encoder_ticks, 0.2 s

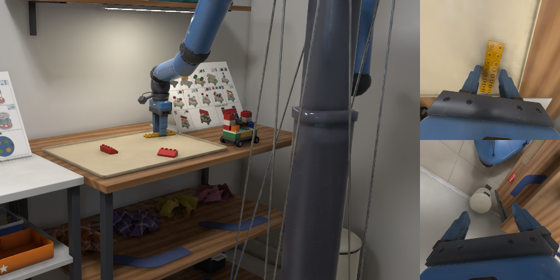R joints 20 -14 122 0 -108 0, 326 -303 135, 0 0 -100, 34 94 0, 94. L joints 7 31 44 0 -75 -83, 592 276 25, 0 0 -100, 97 23 0, 42. Torso joints 835. Base. Camera -1282 786 487, 90 -35 -25, -35 -94 4
2272,1886,3433,2049,823,2048,94,2126,2403,2544,2049,1195,1100,42,835,0,0,2048

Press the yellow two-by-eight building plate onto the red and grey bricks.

2272,1886,3434,2049,823,2048,94,2126,2407,2532,2050,1203,1100,2,835,0,0,2048
